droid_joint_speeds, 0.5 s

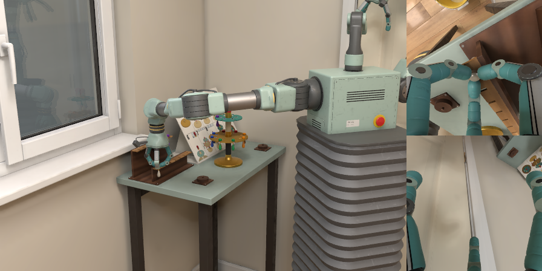R joints 2 146 74 100 -80 132 154, 206 -160 616, 42 0 -91, 65 70 30, 142, tips 0 -82 147, 71 41 147, -71 41 147. L joints 94 97 -107 82 -116 91 2, 280 684 65, 0 0 -100, 71 71 0, 11, tips 0 14 131, 11 -6 132, -11 -6 132. Torso joints 390. Base. Camera -1546 959 729, 93 -23 -28, -25 -97 -2

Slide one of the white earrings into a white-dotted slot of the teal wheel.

[0.00, 0.00, 0.00, 0.00, 0.00, 0.00, 0.00, 0.00, 0.000, 0.000, 0.000, 0.000, 0.000, 0.000, 0.000, 0.000, 0.000, 0.00, 0.02, 0.04, 0.03, -0.04, 0.06, -0.01, 1.00, 0.000, 0.000, 0.000, 0.000, 0.000, 0.000, 0.000, 0.000, 0.000, 0.000, 0.000, 0.000, 0.000]
